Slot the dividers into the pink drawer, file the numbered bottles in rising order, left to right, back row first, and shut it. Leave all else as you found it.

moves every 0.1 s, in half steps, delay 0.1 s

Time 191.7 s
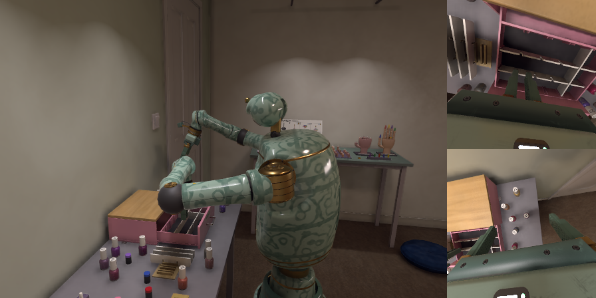C513 R451602621463593503509500600110e529580652 L461641526500600502518499598015e464589453

L487506393
L488508401
L487512409498500500500
L489518421
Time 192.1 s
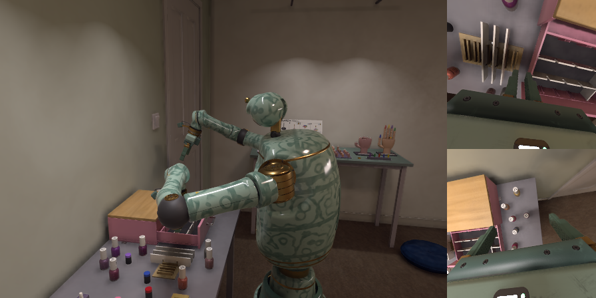C513 R451602621463593503509500600110e529580652 L458643506500600501518499598015e470590433

L494524448e523520459
L499524474e514522482
L501516492
L500506498498500500500
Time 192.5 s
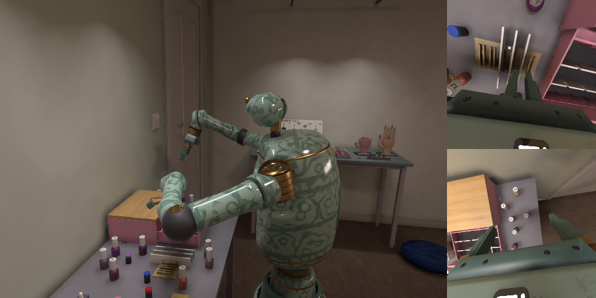C513 R451602621463593503509500600110e529580652 L457648498500600501518499598015e473593427

hold
hold
hold
L500510500
L498524500
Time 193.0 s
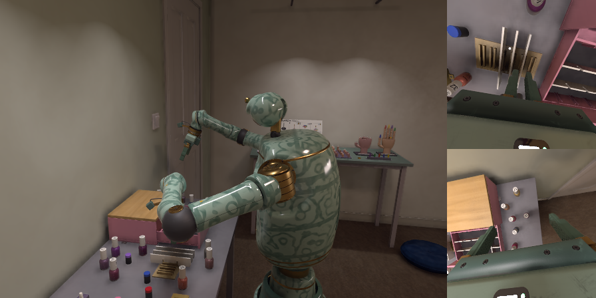C513 R451602621463593503509500600110e529580652 L457648499500600500518500598015e473594427

L498536498
L500540498
L502536500
L502526500
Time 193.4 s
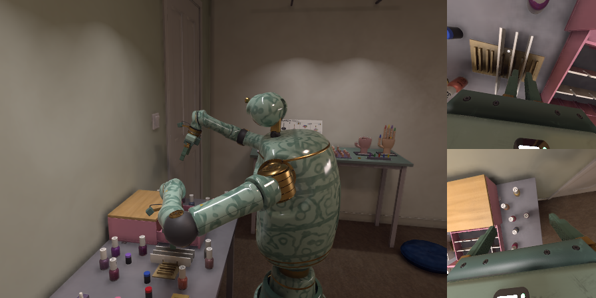C513 R451602621463593503509500600110e529580652 L457656498500600500518500598015e474599428

L500514500
hold
hold
L502498500500500500485
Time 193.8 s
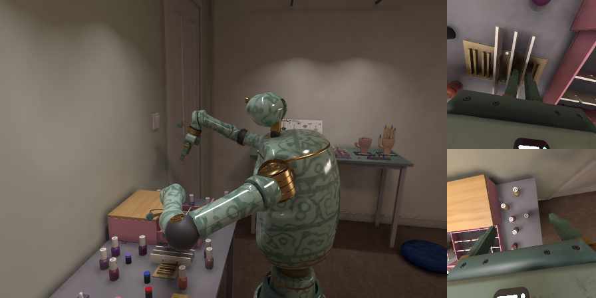C513 R451602621463593503509500600110e529580652 L456658498500600500518500598015e474600428

hold
hold
hold
L500496500
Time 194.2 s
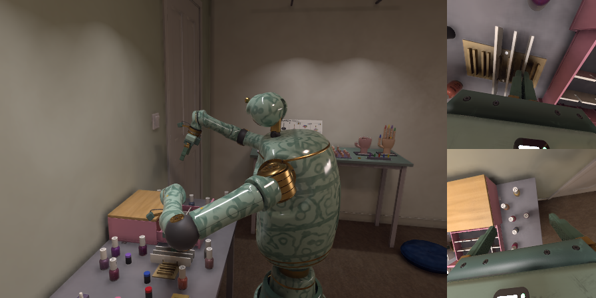C513 R451602621463593503509500600110e529580652 L456658499500600500518500598003e474600428

L500482500
L500462500
L502442500
L502428504
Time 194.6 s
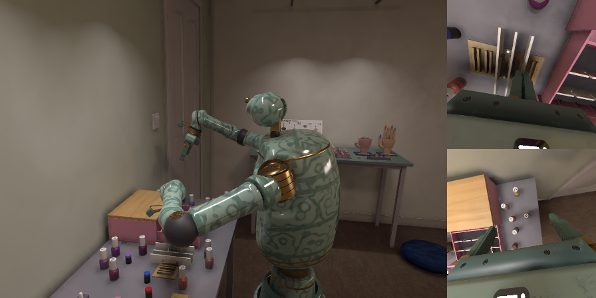C513 R451602621463593503509500600110e529580652 L456651499500600500518500598003e473595428

L502412518
L506404534
L509408559
L511422579
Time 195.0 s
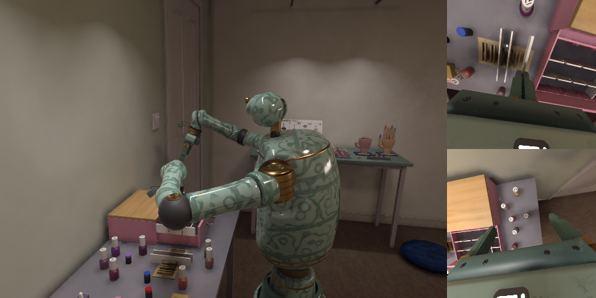C513 R451602621463593503509500600110e529580652 L458633505500600500518500598003e468583434

L514444597
L515464605
L515480611
L517492613
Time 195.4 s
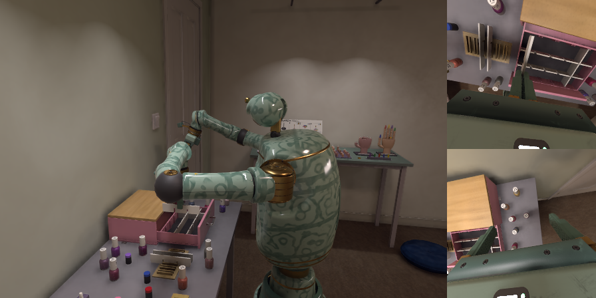C513 R451602621463593503509500600110e529580652 L461624527500600499518501598003e463575455

L518502615
L515510609
L513526593
L511544571
